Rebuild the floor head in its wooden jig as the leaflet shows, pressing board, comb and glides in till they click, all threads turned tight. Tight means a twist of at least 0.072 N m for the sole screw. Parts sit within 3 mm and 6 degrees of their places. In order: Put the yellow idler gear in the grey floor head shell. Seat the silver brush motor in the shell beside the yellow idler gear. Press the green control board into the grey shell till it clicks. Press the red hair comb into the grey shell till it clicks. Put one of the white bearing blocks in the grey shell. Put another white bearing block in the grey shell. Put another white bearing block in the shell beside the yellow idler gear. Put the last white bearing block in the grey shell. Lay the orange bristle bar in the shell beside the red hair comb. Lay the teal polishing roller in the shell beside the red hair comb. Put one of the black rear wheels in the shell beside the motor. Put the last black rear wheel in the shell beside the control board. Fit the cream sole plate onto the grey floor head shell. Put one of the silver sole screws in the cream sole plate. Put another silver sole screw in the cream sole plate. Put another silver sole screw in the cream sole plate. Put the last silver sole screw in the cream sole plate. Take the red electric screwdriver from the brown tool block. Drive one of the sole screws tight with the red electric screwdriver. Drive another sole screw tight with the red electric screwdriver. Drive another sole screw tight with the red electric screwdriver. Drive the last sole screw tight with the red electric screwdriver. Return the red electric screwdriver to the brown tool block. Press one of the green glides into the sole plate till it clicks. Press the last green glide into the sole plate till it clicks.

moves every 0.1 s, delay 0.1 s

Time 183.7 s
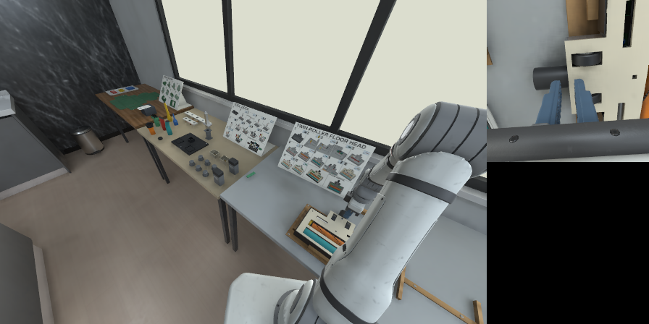C541 R620662347500600500433500426015e580532302

R548504516
R547506515
R546507515
R540509513
R533511511
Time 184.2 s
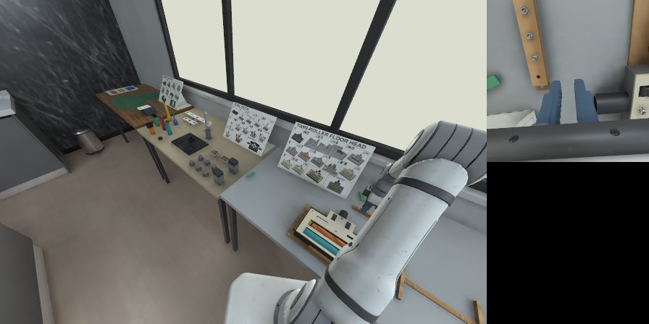C541 R645664355499600500433499426015e594543308

R521513507
R511513503
R504508501
hold
hold
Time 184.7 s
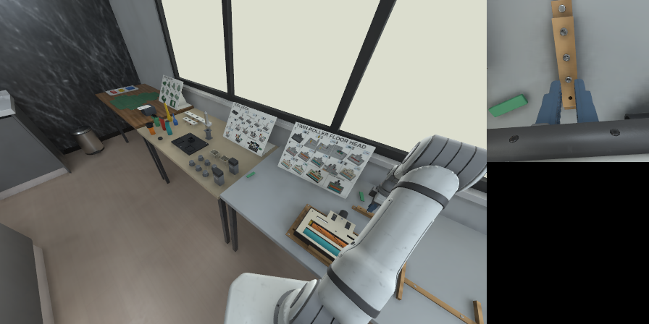C541 R655670358500600500433500426015e601552311

hold
hold
R500506500
R500512499
R500513499
R500509500
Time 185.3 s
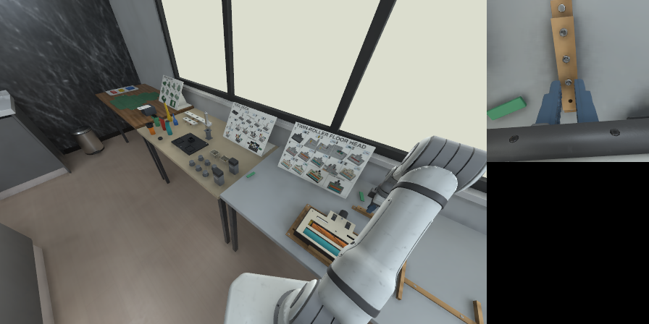C541 R655672358500600500433500426015e602553312

R499504500
hold
R500500500
R500500500500500500496
hold
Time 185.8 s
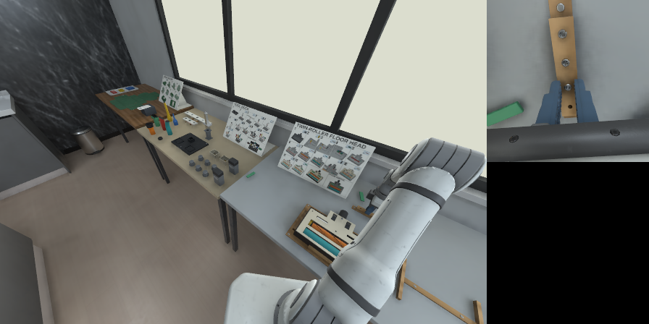C541 R655675358500600500433500426015e602554312

hold
R500499500500500500497
hold
R500500500500500500497
hold
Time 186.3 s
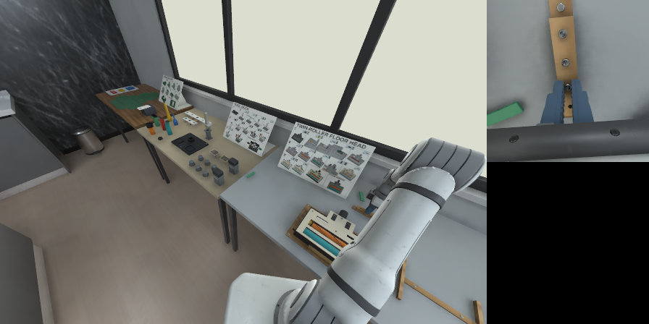C541 R655675358500600500433500426008e602554312

hold
R500492499
R499484497
R492479488
R485479476
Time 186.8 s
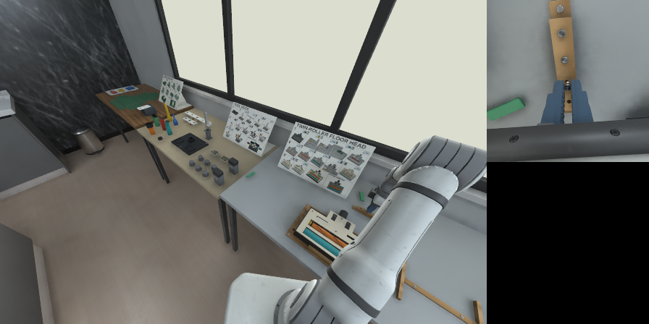C541 R655671357500600500433500426008e601552311

R479482466
R475487460
R473490457
R472490456
R472490457
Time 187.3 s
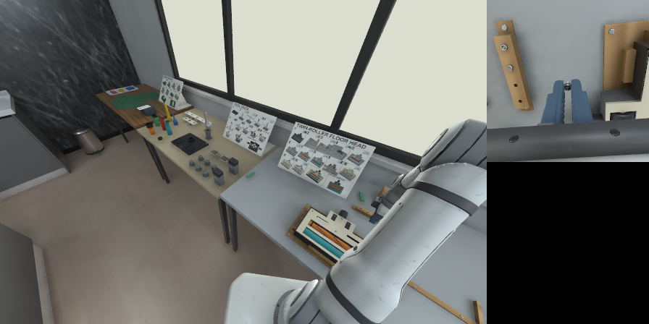C541 R642663338500600500433500426008e593537299

R473491458
R476495462
R480499468
R487506479
R493510489
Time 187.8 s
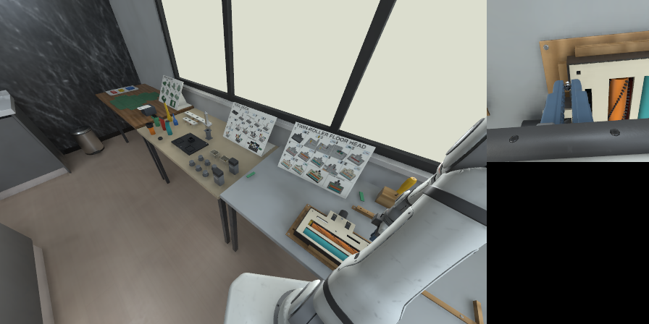C541 R630660318500600501433500426008e584527287

R498508496
R499503499
hold
hold
hold
R500505499
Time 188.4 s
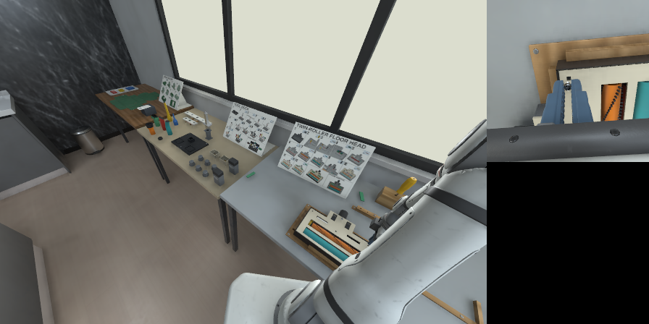C541 R628663316500600500433500426008e584527287

R500510499
R500511499
R500508500
R499504500
hold
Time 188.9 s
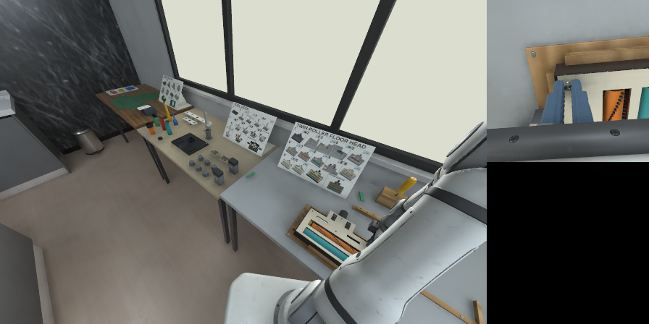C541 R628667316500600500433500426008e587529289

R500501500
hold
R500501500500500500507
hold
hold
hold
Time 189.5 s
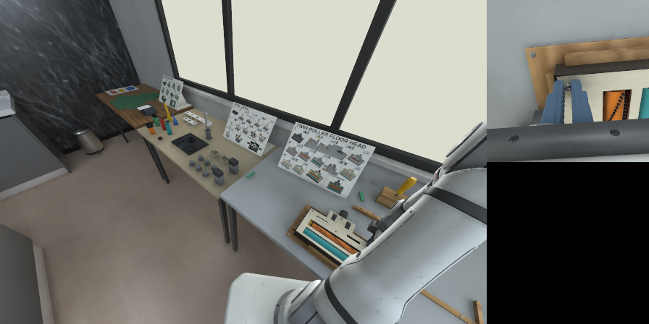C541 R628667316500600500433500426012e587529289

R501498501
R504489505
R509482511
R520487523
R530498534
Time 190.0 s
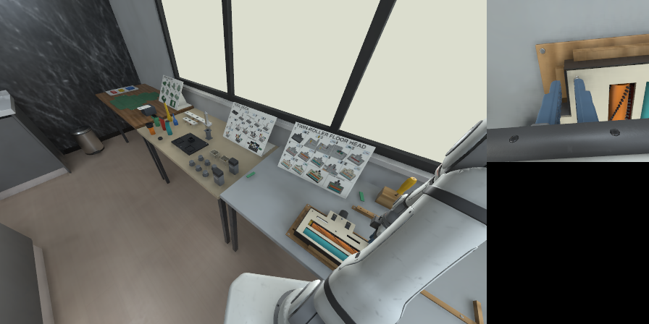C541 R631662320500600500433500426015e586528289

R535507539
R534510540
R534510539
R534510539
R531510536
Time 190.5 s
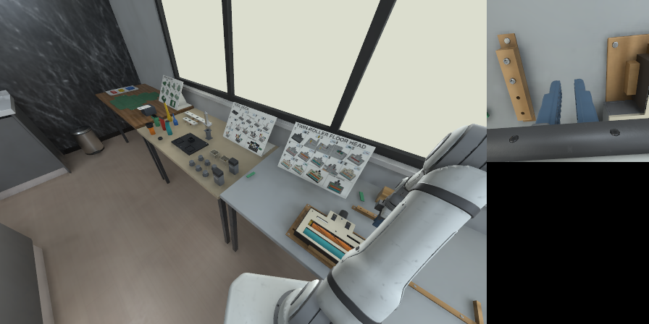C541 R649666340499600499433499426015e596539300

R526508531500500499503
R520506522
R514504515
R507502508
R502500503
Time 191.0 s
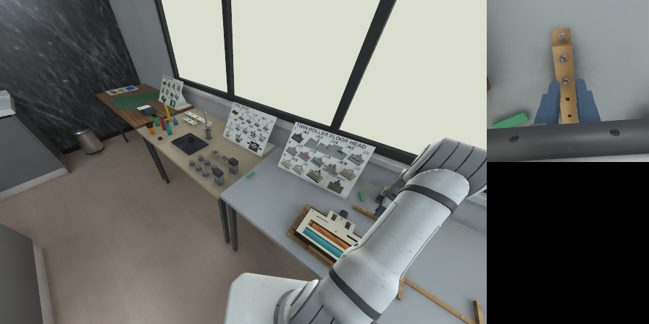C541 R661670353500600499433499426018e603552308

hold
hold
hold
R500506500
R500512500
R500513500
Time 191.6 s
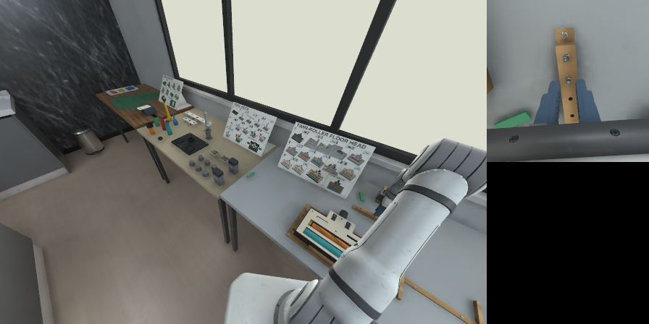C541 R661671353500600499433500426018e604553309

R500509500
R500504499
hold
hold
R500500500501499500496
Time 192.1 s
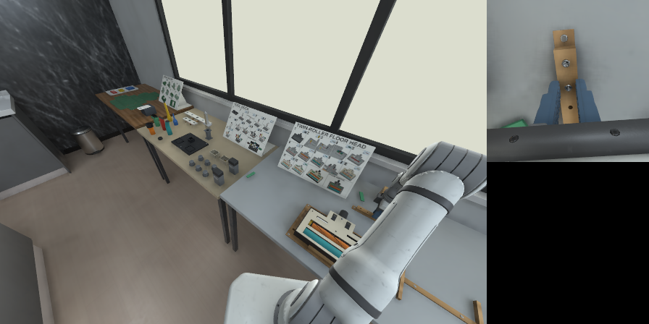C541 R661675353500600499433500426018e605555310

hold
R500499500500500501500
hold
R500500500500500500496
hold
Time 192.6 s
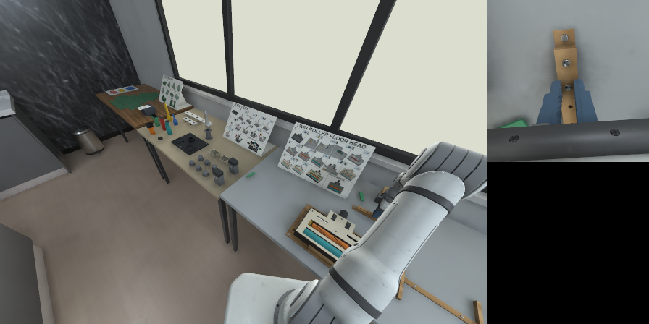C541 R661675353499600500433500425014e605555309

R499500500500500500497
hold
hold
hold
R500491500
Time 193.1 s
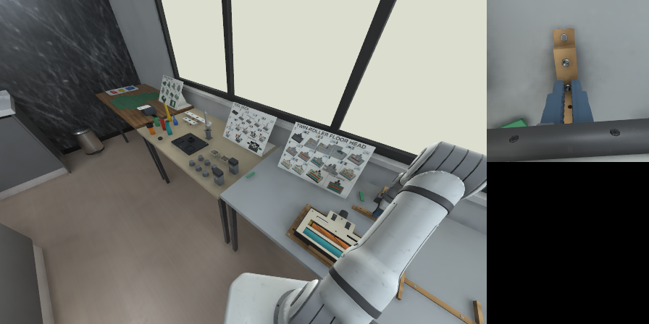C541 R661675353500600500434500425008e605555310

R498482499
R489474495
R478472491
R465478486
R454487482
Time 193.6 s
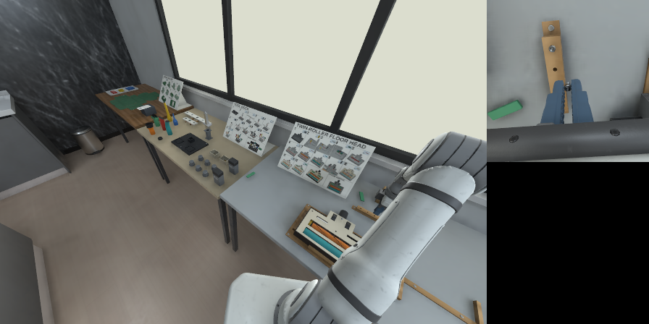C541 R654664351500600500434500425008e600547306

R450493481
R449495480
R449495480
R450495480
R450495480
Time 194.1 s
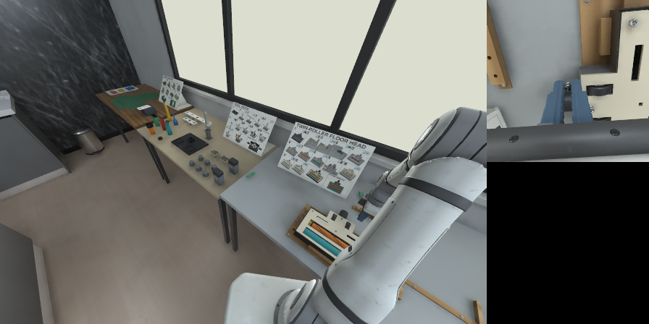C541 R627660340500600500434500425008e585532299

R451496481
R455499482
R462503485
R475508490
R486511495
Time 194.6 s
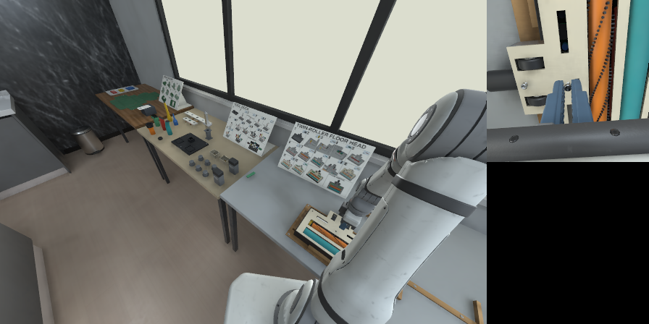C541 R604660332500600500434500425008e571524293

R494508498
R498503500
hold
hold
hold
R501505500
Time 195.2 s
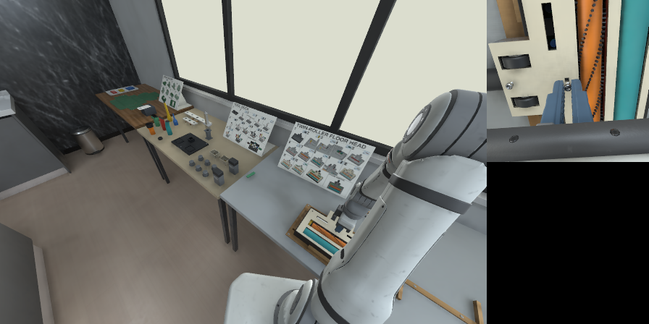C541 R602663331500600500434500425008e571524294

R501510501
R501511501
R500508500
R500504499
hold
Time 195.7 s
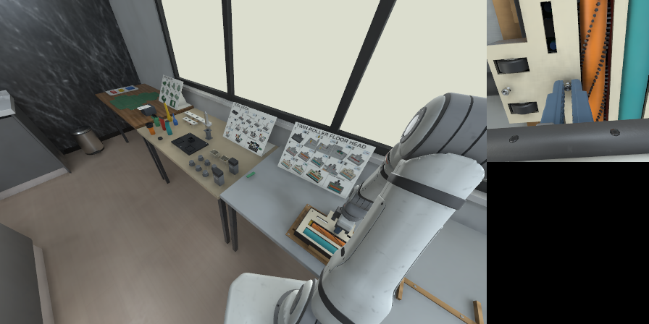C541 R602667331500600500434500425008e574526297

hold
hold
R500501500
R500501500500500500507
hold
hold
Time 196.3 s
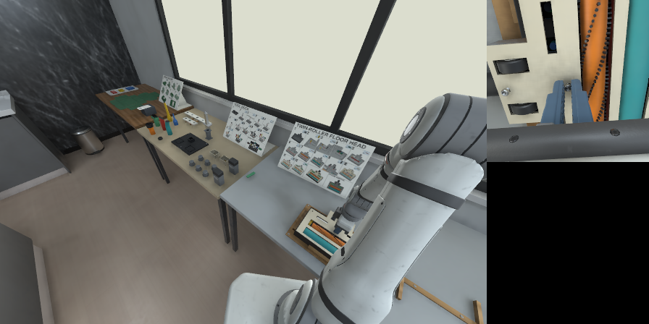C541 R602667331500600500433500425008e574526297

hold
hold
hold
R503494501
R508484502
R519481505
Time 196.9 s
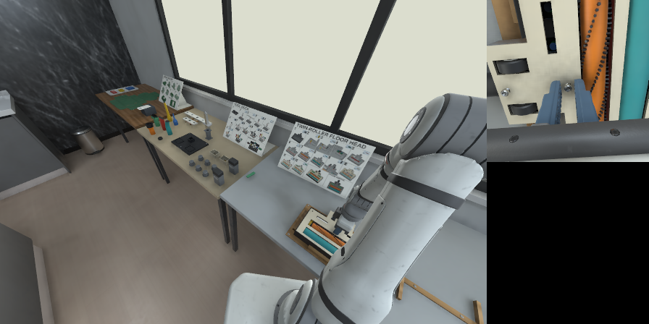C541 R602667331500600500434500425015e573526296

R534487509
R545496513
R550501514
R550503514
R550504514
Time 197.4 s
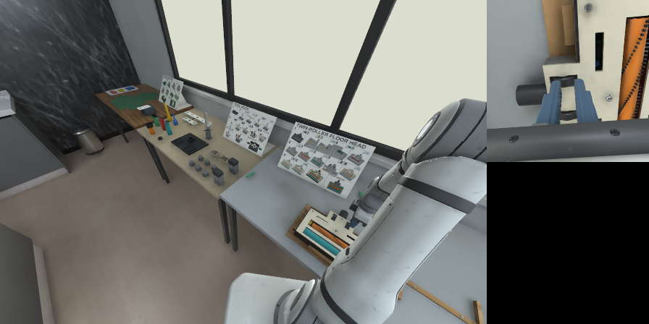C541 R621661336499600500433500425015e580529296

R550504514
R549503514
R549503513500500499500
R550504513
R546506513500500499503
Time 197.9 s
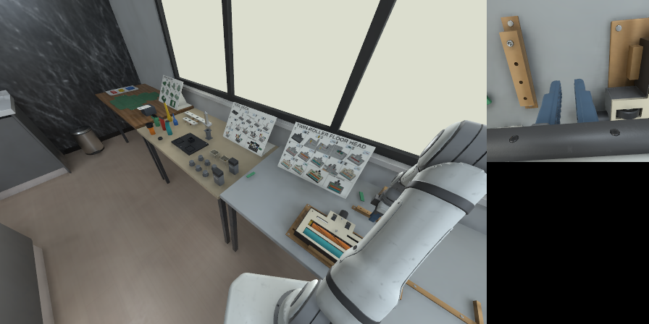C541 R647663343499600500433499425015e595540301

R539509511
R528511508
R517513505
R508510502
R503505501
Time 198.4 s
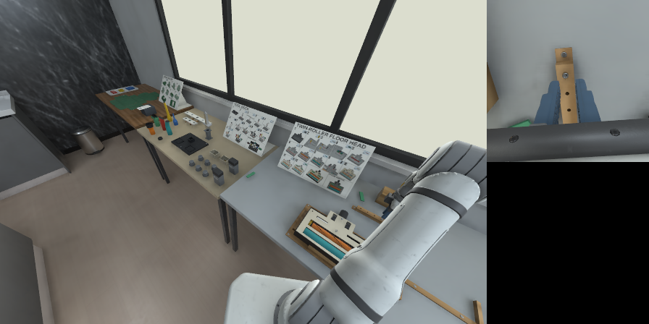C541 R665669348500600500434499425018e606552305

hold
hold
R499507499
R499512499
R499513499
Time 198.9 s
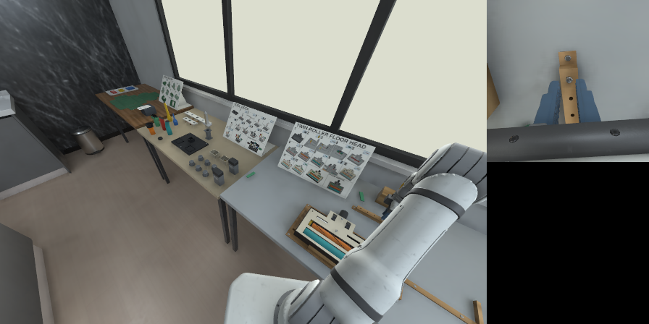C541 R666671348500600500433500425018e607553306

R500509500
hold
R500501500
R500500500500500500496
hold
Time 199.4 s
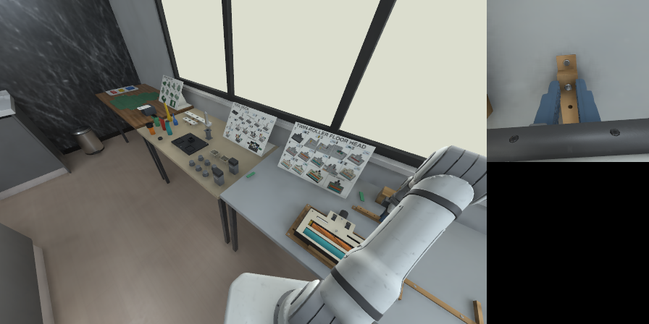C541 R666675348500600500433500425018e608555307

hold
R500500500500500500496
hold
R500500500500500500497
hold
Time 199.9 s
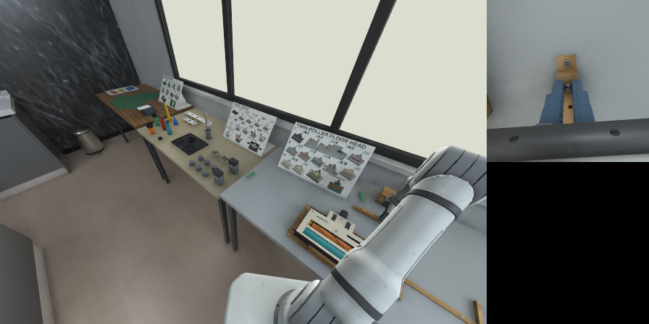C541 R666675348500600500433500425010e608556307

hold
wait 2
R499491499
R498482499
R494471500
R486467502
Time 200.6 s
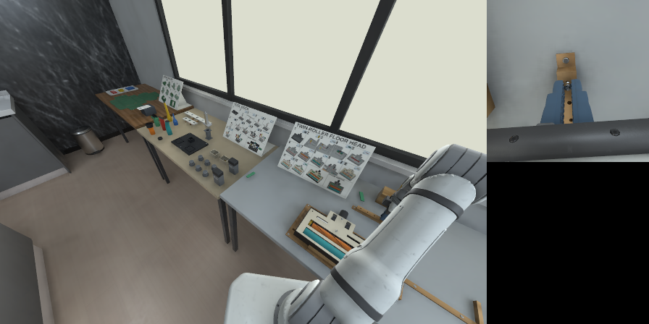C541 R666672348500600500433500425008e607553306

R470472503
R456483504
R449493505
R447498504
R447500504
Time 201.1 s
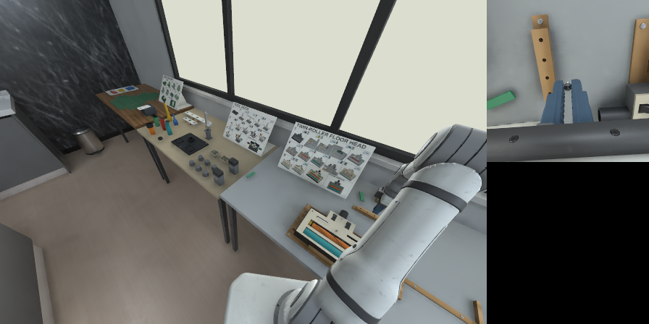C541 R649660350501600500433500425008e594541304

R447500504
R447500505
R447499505
R447499504
R447500504
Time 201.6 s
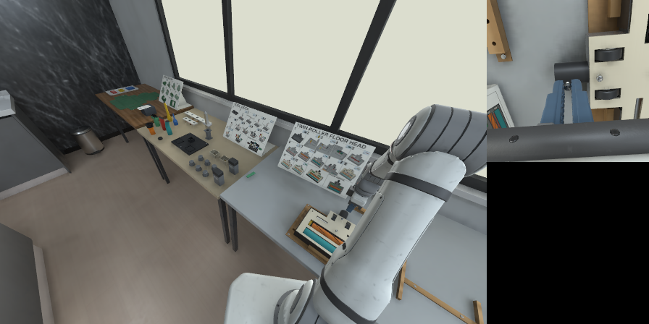C541 R620660352501600500433500425008e579532304

R448500504
R449500505
R453502504
R460503503
R473506502
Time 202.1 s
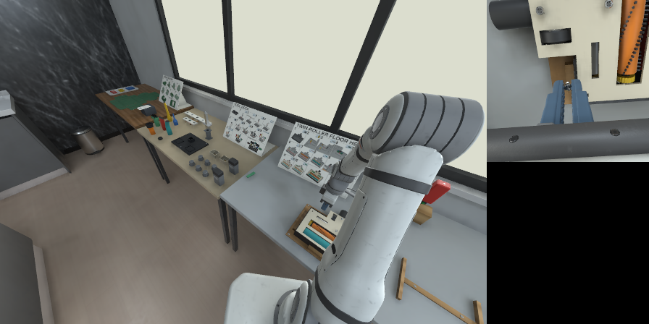C541 R593660355501600500433500425008e566528305

R484508502
R493507501
R497503500500500501500
hold
hold
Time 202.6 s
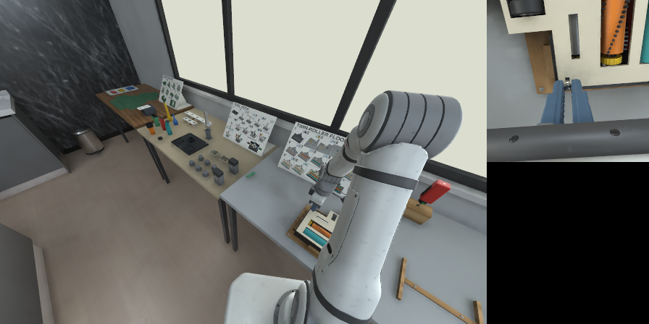C541 R584663356500600500433500425008e563528307

hold
R501504501
R501509502
R500511501
R500508500
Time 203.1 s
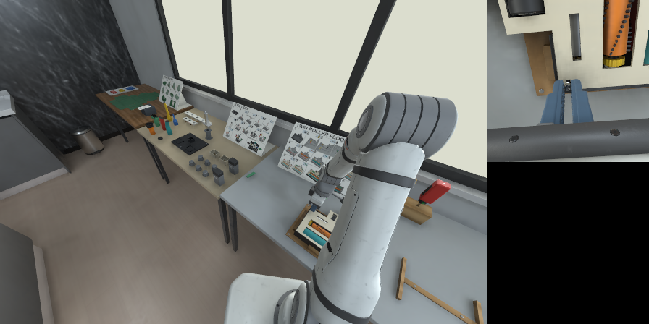C541 R584666356500600500433500425008e563529308

R500504500
hold
hold
R500500500501500500507
hold
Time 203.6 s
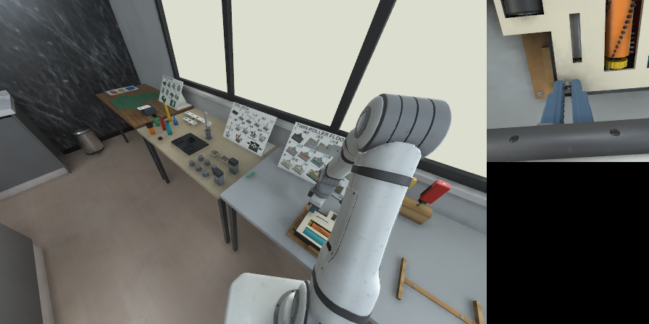C541 R584667356500600500433500425008e564530310

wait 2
R500500500
hold
R500495500
R500487500
R500482500
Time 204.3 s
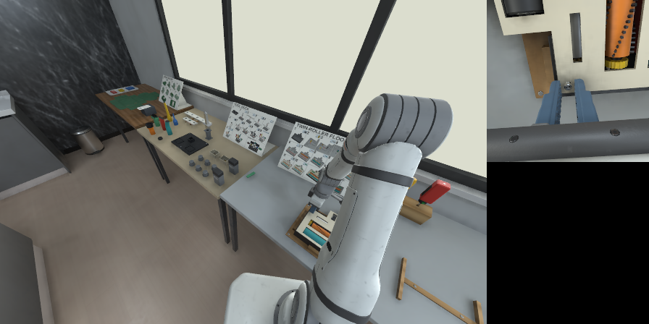C541 R584667356500600500433500425015e564530309

R500483500
R500489500
R500495500
hold
hold
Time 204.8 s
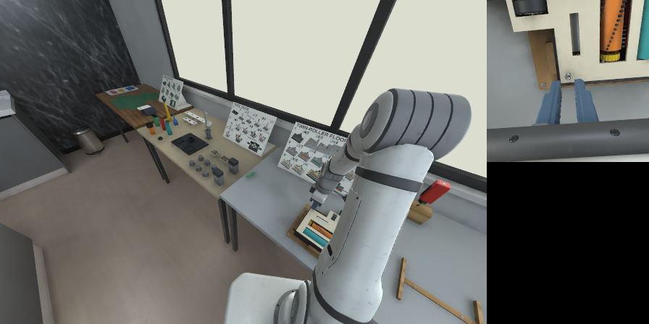C541 R584660356500600500433500425015e562527305

hold
B501500496
B505500484
R500500500 B510500464
R501501500 B515499444
B519499427
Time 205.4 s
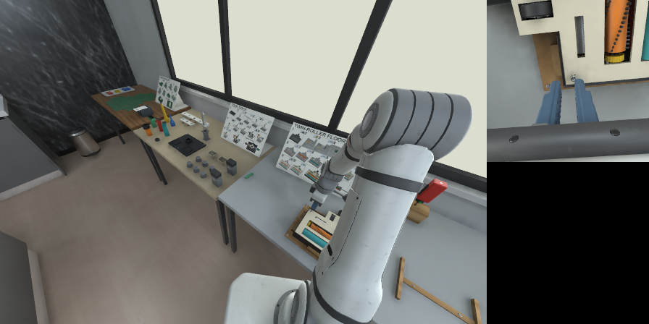C541 R584660356500600500433500425015e562527305

R501500500500501500500 B521498415
R501500500 B521496408
B519495409
B516494422
B511492444
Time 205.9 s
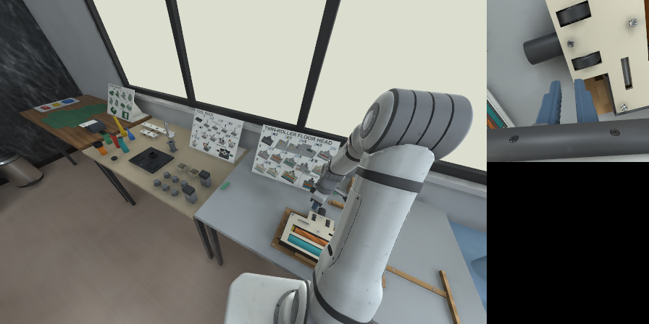C541 R585660356500600500433500426015e562527304

B506490470
hold
R498500500500499500500
hold
hold
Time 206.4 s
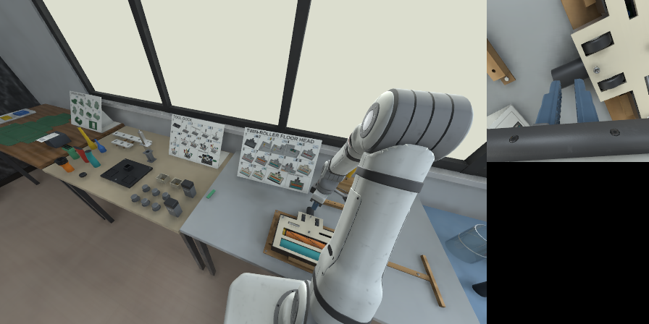C541 R585660356500600500433500426015e562527305

hold
hold
R506489502500499500500 B500500500
R514478506500498500507
R527473513500497500500
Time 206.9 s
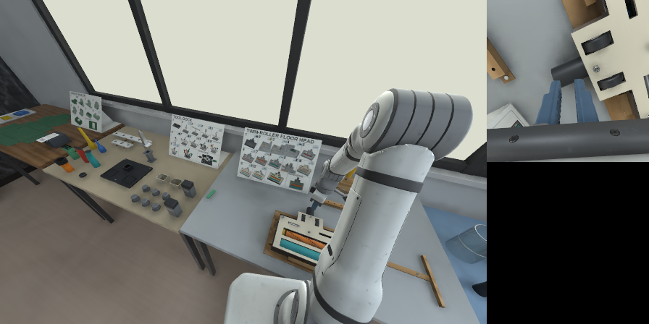C541 R585658357500600500434500425015e562526304

R537473516500496500511
R543474519500495500500
R545476521500495500505
R545477521500495499500
R545477520500495499506
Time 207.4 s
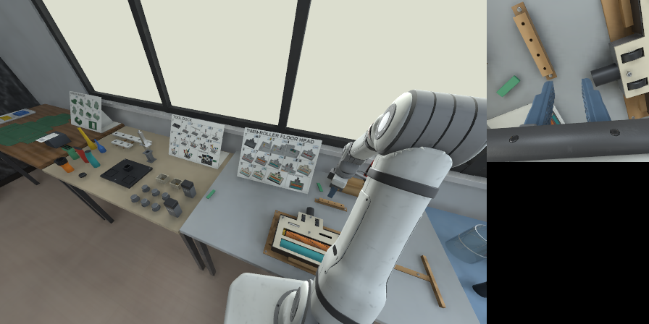C541 R604644365499600500440500420032e568527302

R545477521500494500500
R545476521500494500505
R545477520500495499500
R545477520500495499505
R545476521500495500500
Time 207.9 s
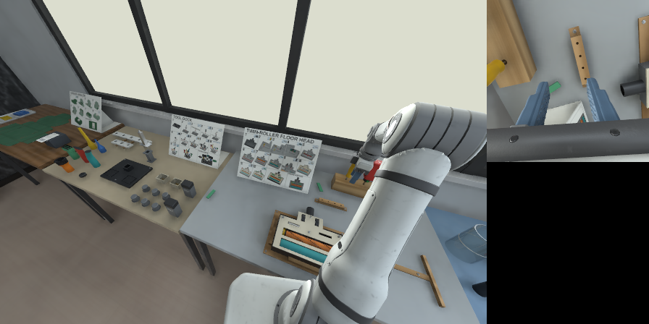C541 R629632376500600500448500415043e578534308

R545476521500495500506
R545477520500495499500
R545478520500495499504
R542482519500495500500
R536488517500496500500
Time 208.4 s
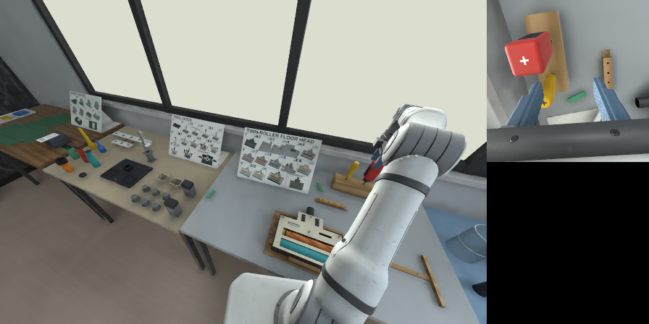C541 R653619386500600500456500410058e592549317

R525498512500497499500
R514506507
R506506503
hold
R500500501
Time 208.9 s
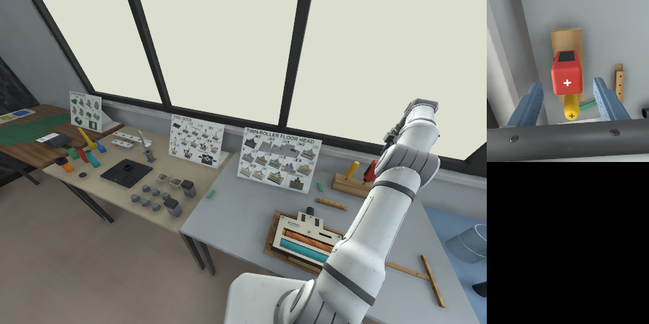C541 R665618391500600499461499408058e601566324

hold
hold
hold
R497512500500500501500
R494525501
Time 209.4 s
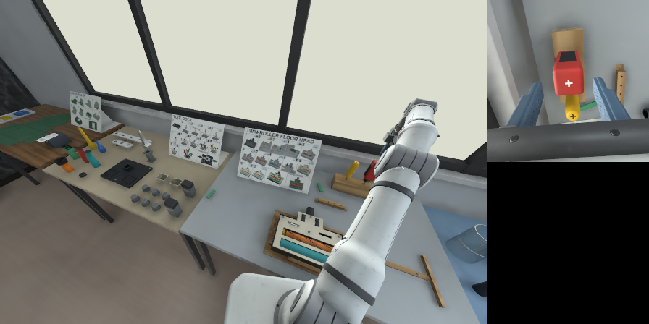C541 R665618392500600500461500408058e601566324

R495534501
R498535500
R500535500
R500533500
R499526500
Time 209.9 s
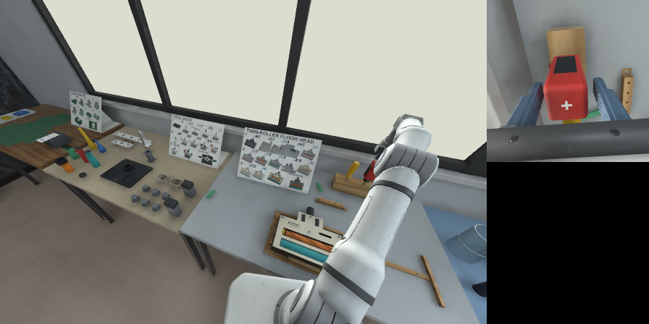C541 R663635392499600499461499408058e601566324

R500518500
R500509500
hold
hold
R500499499500500500460
